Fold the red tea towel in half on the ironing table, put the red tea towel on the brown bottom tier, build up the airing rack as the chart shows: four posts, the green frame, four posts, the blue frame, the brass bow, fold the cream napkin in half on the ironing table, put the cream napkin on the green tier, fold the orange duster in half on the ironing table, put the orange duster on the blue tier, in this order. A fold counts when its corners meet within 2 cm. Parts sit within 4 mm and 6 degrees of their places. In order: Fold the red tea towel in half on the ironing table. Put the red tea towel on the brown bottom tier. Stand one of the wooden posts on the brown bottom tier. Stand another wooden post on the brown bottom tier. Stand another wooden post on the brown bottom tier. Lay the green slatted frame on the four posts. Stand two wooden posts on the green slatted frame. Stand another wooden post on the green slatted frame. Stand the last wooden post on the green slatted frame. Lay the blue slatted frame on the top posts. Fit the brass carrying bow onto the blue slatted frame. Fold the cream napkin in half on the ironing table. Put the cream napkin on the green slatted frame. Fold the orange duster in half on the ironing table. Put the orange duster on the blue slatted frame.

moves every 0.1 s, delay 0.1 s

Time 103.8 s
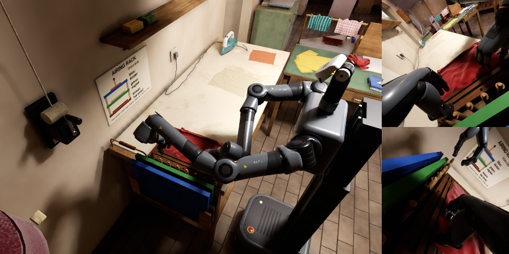C543 R521747437505599509416499555040t517518624i526575625m506575624r485575621e583679498 L468720445500600500454500411030t517477623i526431624m506429625r485430621e531686386

R500501500
hold
hold
hold
hold
R500502500
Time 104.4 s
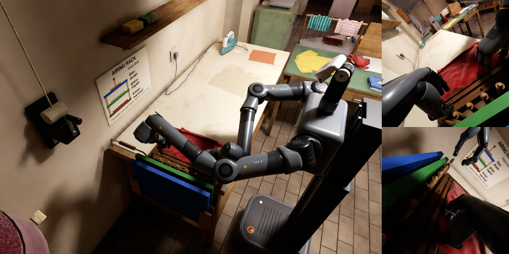C543 R521747437505599510416499555040t517518624i526575625m506575624r485575621e582677497 L468720445500600500454500411030t517477623i526431624m506429625r485430621e531686385

R500503500
R501503500
R501503500
R501503500
R501503500500500500500
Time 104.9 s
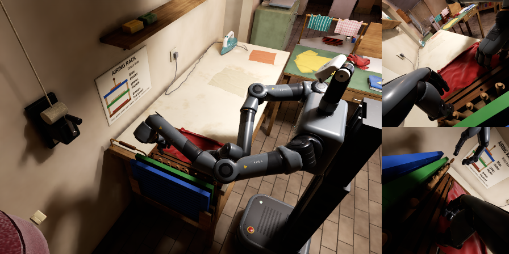C543 R521748437504599510416498555040t517518624i526575625m506575624r485575621e582678497 L468720445500600500454500411030t517477623i526431624m506429625r485430621e531686385

hold
Ri500499500
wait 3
Rt500501500i500498500m500498500r500499500
R500503501t500505500i499495500m500495500r500495500
R498503502
R498503502i499494500m500495500r500495500
R498503502t500505500i499494500m500495500r500495500
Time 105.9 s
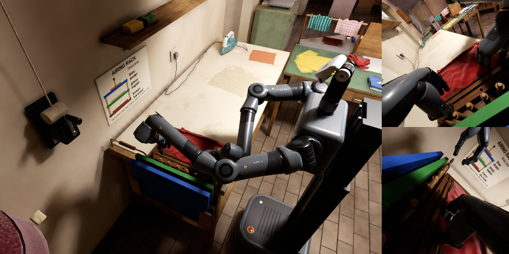C543 R520748438504599510416498555034t517521624i526573625m506572624r485571621e582678497 L468720445500600500454500411030t517477623i526431624m506429625r485430621e531686386

R498503502i499494500m500495500r500495500
R498503502t500505500i499494500m500495500r500495500
R498503502t500505500i499494500m500495500r500495500
R498503502t500505500i499493500m500495500r500495500
R498503502t500505500i499493500m500495500r500495500
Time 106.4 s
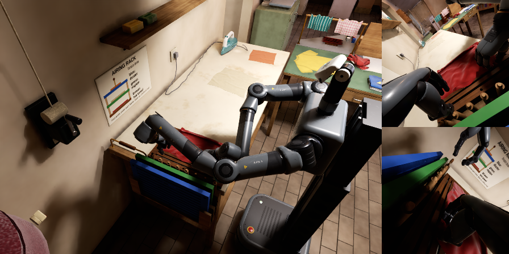C543 R519748438504599510416498555022t516527624i525566625m506564625r486564621e582678497 L468720445500600500454500411030t517477623i526431624m506429625r485430621e531686385

R498503501t500505500i499493499m500495500r500495500
R498504501t500505500i499492499m500495500r500495500
R499503501t500505500i499493499m500495500r500495500
R499503501t500506500i499494500m500495500r500495500
R498503501t500506500i499494500m500495500r500495500
